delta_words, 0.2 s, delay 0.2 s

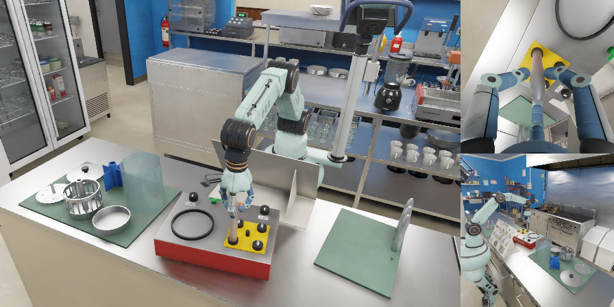R 33 630 751, 0 100 0, 22 0 98, 26, tips 0 -21 147, 18 10 146, -18 11 146. Base. Camera 852, 2 50 86, 100 -3 0

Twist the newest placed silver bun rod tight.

R right 0 ccw 2 open 6t500497500i503502499m498501500 B500500500
